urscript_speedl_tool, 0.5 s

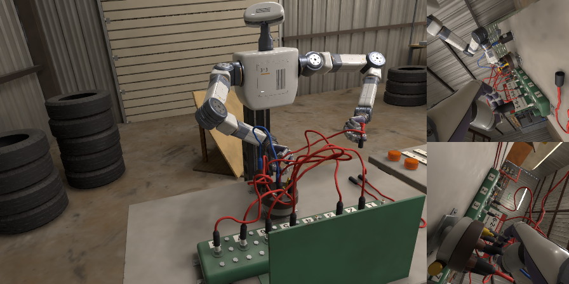R 199 524 957, -44 17 -88, 88 -10 -46, 11, tips 9 35 123, 21 60 126, 6 62 126, -10 43 56, -22 42 51. L 572 489 1111, 2 21 -98, 99 12 5, 12, tips 13 -33 124, 24 -59 125, 6 -60 125, -10 -43 55, -22 -42 51. Base. Camera 674, -3 37 93, 100 9 0

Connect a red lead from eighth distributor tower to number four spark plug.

speedl(in_tool([0.005, -0.005, 0.002, 0.01, 0.01, 0.00]), a=5) # right
rq_move(255) # right
set_thumb([0.000, 0.000, 0.000]) # right
set_index([0.000, 0.000, 0.000]) # right
set_middle([0.000, 0.000, 0.000]) # right
set_ring([0.000, 0.000, 0.000]) # right
set_little([0.000, 0.000, 0.000]) # right
speedl(in_tool([0.000, 0.000, 0.000, 0.00, 0.00, 0.00]), a=5) # left
rq_move(255) # left
set_thumb([0.000, 0.000, 0.000]) # left
set_index([0.000, 0.000, 0.000]) # left
set_middle([0.000, 0.000, 0.000]) # left
set_ring([0.000, 0.000, 0.000]) # left
set_little([0.000, 0.000, 0.000]) # left
set_base([0.000, 0.000, 0.000])
